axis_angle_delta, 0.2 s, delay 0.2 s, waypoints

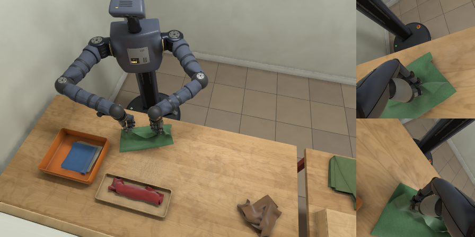R 509 -115 71, 40 0 -92, -91 16 -39, 0, tips 14 43 125, 20 53 126, 4 52 127, -13 47 122, -28 49 109. L 540 86 64, 40 0 -92, 92 3 40, 0, tips 15 -35 126, 23 -50 125, 3 -49 127, -12 -45 120, -28 -49 109. Base. Camera 1190 128 1219, -53 5 -85, 11 99 -1

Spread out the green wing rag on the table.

right position: -0.7 0.1 -0.7; rotation: -0.52 0.48 0.70 1.2; thumb: 0.3 2.1 -0.8; index: 0.0 -1.3 -0.4; middle: 0.0 -0.7 -0.3; ring: 0.0 0.1 0.0; little: 0.0 0.1 0.0
left position: -0.5 0.0 -0.5; rotation: 0.23 0.42 -0.88 1.6; thumb: 0.1 -1.9 -0.6; index: -0.3 1.1 -0.4; middle: 0.2 0.6 -0.3; ring: 0.0 0.0 0.0; little: 0.0 0.0 0.0
base: 0.0 0.0 0.0
